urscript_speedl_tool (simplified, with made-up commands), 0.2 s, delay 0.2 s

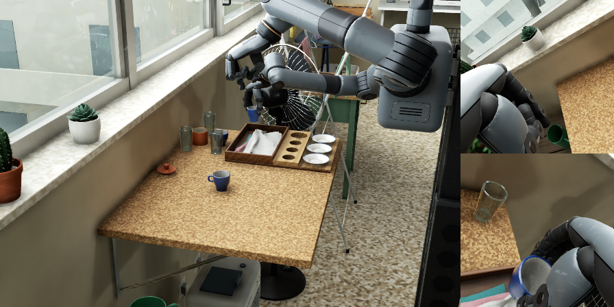R 92 674 2046, 0 100 0, -52 0 85, 47, tips 17 14 124, 26 77 125, 6 77 124, -14 43 56. L 31 384 1355, 0 100 1, 100 0 -2, 0, tips 23 -44 81, 23 -47 124, 6 -44 75, -13 -40 67. Base. Camera 794, 0 39 92, 100 0 0

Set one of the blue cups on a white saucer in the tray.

right: speedl(in_tool([-0.122, -0.107, 0.007, -0.02, 0.03, 0.30]), a=5)
right: rq_move(169)
right: set_thumb([0.000, 0.000, 0.000])
right: set_index([0.000, 0.000, 0.000])
right: set_middle([0.000, 0.000, 0.000])
right: set_ring([0.000, 0.000, 0.000])
left: speedl(in_tool([0.000, 0.000, 0.000, 0.00, 0.00, 0.00]), a=5)
left: rq_move(255)
left: set_thumb([0.000, 0.000, 0.000])
left: set_index([0.000, 0.000, 0.000])
left: set_middle([0.000, 0.000, 0.000])
left: set_ring([0.000, 0.000, 0.000])
set_base([0.000, 0.000, 0.00])
